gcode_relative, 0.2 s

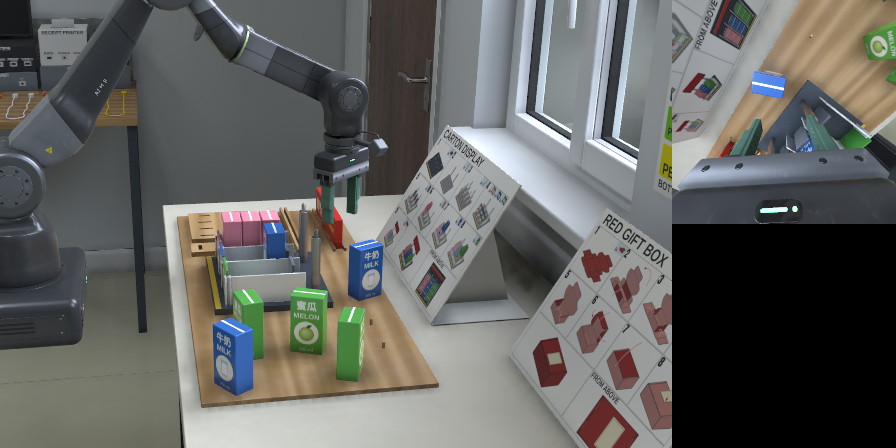R 647 10 975, 0 0 -100, -76 -65 0, 63. Base. Camera 285 -1617 1575, 20 92 -35, 98 -20 2

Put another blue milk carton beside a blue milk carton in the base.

G91 G1 X29.2 Y-13.5 Z-9.2 A0.5 B0.0 C-11.9 S63.4
